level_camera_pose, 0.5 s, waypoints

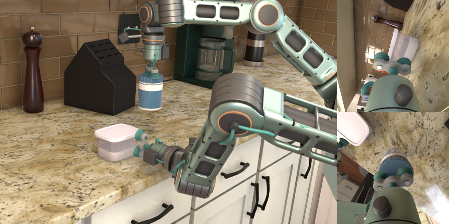R -29 312 1311, 2 100 0, -38 0 93, 0. L -48 444 1115, -77 -5 64, -3 100 3, 40. Camera 1475, 2 30 95, 100 -7 0
R493578578502600500462500593000 L488611529423495564497600503040

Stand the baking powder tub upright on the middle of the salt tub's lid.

R480577551501600499444501583000
